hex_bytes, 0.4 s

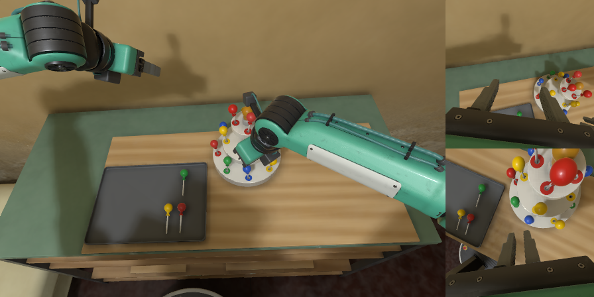R 30 550 333, -24 94 23, 82 7 57, 14. L -209 357 459, 21 76 61, 94 0 -33, 70. Base. Camera 763, -6 83 55, 100 7 0

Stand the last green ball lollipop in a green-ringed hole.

974649AA270B64DAF9DE87FF7FA7FF8008008005DC800800800
